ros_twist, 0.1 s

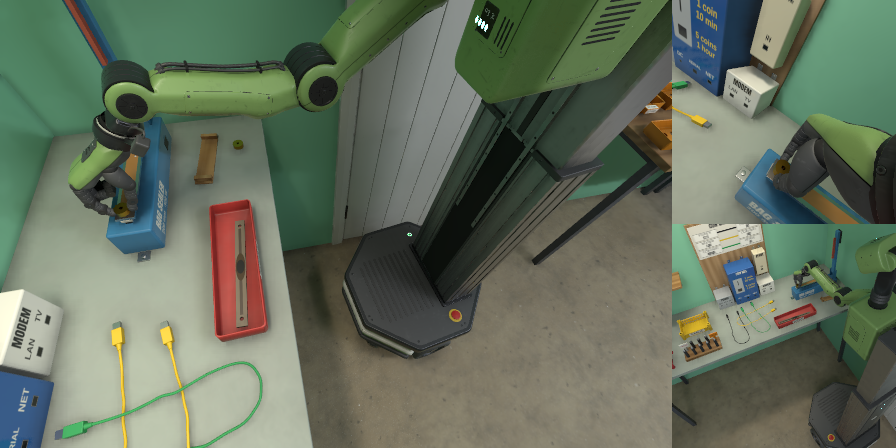R 734 -87 925, 0 10 -99, 100 1 0, 8, tips 14 30 124, 15 63 125, 6 44 68, -10 40 59. Base. Camera 506 366 1419, -22 -50 -84, -94 35 4

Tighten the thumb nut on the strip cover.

twist: {linear: {x: 0.000, y: 0.000, z: 0.000}, angular: {x: 0.46, y: -0.04, z: -0.69}}
gripper: {position: 0.000}
thumb: {thumb_x: 0.000, thumb_y: 0.000, thumb_z: 0.000}
index: {index_x: 0.000, index_y: 0.000, index_z: 0.000}
middle: {middle_x: 0.000, middle_y: 0.000, middle_z: 0.000}
ring: {ring_x: 0.000, ring_y: 0.000, ring_z: 0.000}
cmd_vel: {linear: {x: 0.000, y: 0.000}, angular: {z: 0.00}}
